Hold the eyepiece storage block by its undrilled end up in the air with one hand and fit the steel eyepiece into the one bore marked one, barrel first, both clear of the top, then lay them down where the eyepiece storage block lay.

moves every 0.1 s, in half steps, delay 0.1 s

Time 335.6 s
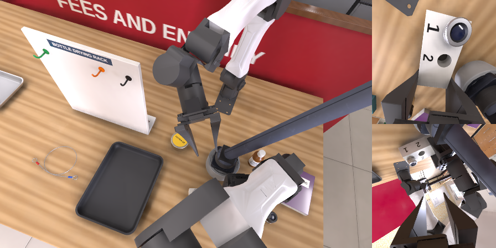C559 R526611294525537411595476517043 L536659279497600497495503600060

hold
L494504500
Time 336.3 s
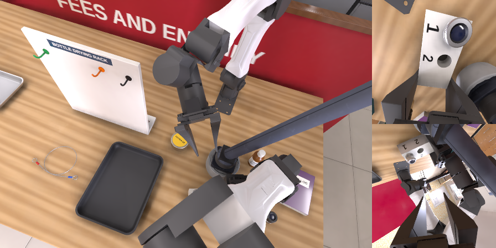C559 R526611294525537411595476517043 L536661279497600496495504600074

hold
L499492502504500501500
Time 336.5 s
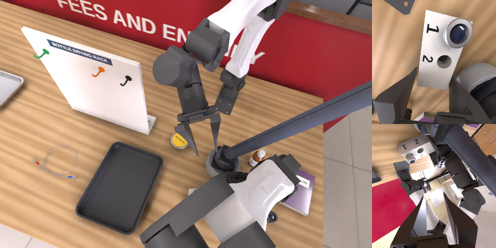C559 R526611294525537411595476517043 L536661279497600496495504600075

L499478502508500500500
L500458500512498501500
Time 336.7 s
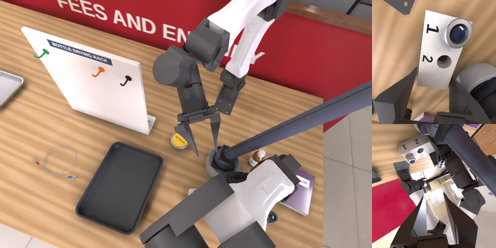C559 R526611294525537411595476517043 L536661279497600497495503600075

L501440496515500504500
L502428492517500505500
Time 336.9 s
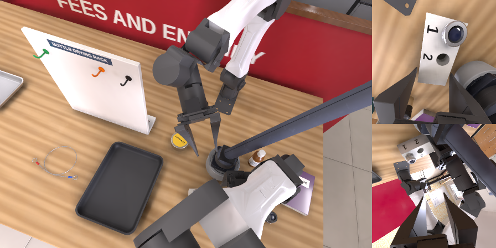C559 R526611294525537411595476517043 L536658279497600500495500600075

L506422487513500504500
L507430483510500503500
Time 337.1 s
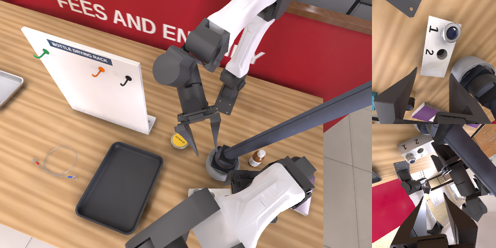C559 R526611294525537411595476517043 L537649279495600507495493600075

L506448485508500502500
L503468490
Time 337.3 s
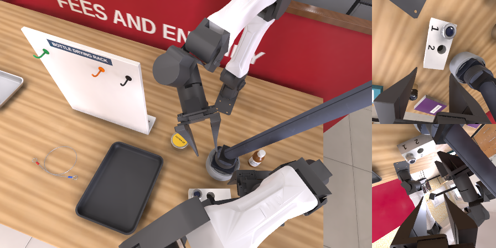C559 R526611294525537411595476517043 L538643277495599510496490599075

hold
L501494498
